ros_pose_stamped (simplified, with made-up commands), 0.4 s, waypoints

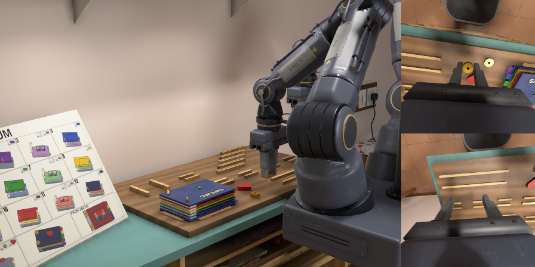R 398 -209 159, 0 0 -100, -1 100 0, 63. L 352 6 75, 0 0 -100, -7 100 0, 24. Base. Camera -524 1078 519, 71 -67 -24, -69 -73 -2
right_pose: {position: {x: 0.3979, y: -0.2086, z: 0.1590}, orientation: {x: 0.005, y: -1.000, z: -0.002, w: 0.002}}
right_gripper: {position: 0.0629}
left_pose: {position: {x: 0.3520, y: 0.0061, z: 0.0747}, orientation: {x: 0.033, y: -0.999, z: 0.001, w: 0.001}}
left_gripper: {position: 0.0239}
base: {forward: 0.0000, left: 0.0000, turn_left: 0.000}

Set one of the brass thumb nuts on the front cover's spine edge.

right_pose: {position: {x: 0.3981, y: -0.2083, z: 0.1591}, orientation: {x: 0.005, y: -1.000, z: -0.002, w: 0.002}}
left_pose: {position: {x: 0.3729, y: 0.0816, z: 0.1131}, orientation: {x: 0.284, y: -0.959, z: 0.001, w: 0.001}}
left_gripper: {position: 0.0000}
base: {forward: 0.0001, left: 0.0000, turn_left: 0.000}
